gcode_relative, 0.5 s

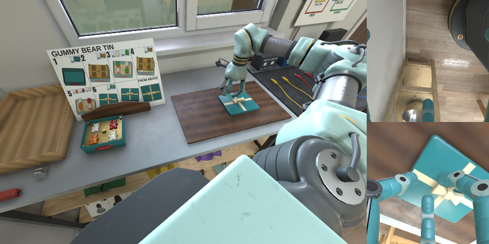R 390 -558 81, 2 1 -100, -31 -95 -1, 30, tips 0 -23 146, 20 11 146, -20 11 146. L 223 429 169, 0 0 -100, 30 -95 0, 142, tips 0 82 147, 71 -41 147, -71 -41 147. Base. Head -37 50. Camera 84 -47 524, 51 -39 -77, -61 -80 0

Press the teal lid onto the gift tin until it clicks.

T1 G91 G1 X-4.7 Y-11.1 Z-0.9 A-0.1 B0.4 C-1.3 S30.4
